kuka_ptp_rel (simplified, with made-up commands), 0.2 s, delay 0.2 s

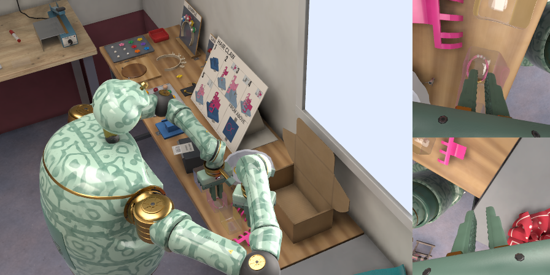R joints 98 72 -75 135 143 -124 69, 350 -287 223, -1 0 -100, 62 -79 -1, 16. L joints 82 17 -94 105 106 -105 26, 399 19 48, 0 1 -100, -99 12 0, 12. Torso joints 295. Base. Camera -261 -1221 1479, 35 68 -64, 85 -51 -8

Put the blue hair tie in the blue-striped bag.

R: PTP_REL {A1 0.00, A2 0.06, A3 0.02, A4 0.05, A5 0.00, A6 0.01, A7 -0.02}
L: PTP_REL {A1 3.04, A2 0.11, A3 0.50, A4 1.39, A5 3.65, A6 -1.12, A7 1.45}
